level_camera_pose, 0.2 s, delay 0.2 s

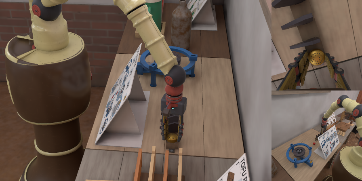R 134 1077 1319, 0 100 0, 93 0 -37, 44. Base. Camera 1130, -1 55 84, 100 1 0
R534769580500600500593500463044 B500500500

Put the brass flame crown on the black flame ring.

R534766580500600500593500463035
